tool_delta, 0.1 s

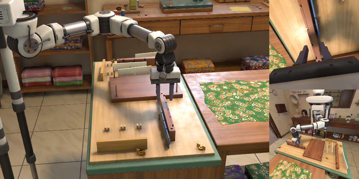R 102 662 1187, 0 100 0, -100 0 -5, 38. Base. Camera 743, -1 46 89, 100 2 0

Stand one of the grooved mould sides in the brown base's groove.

R500501514500500499500 B500500500
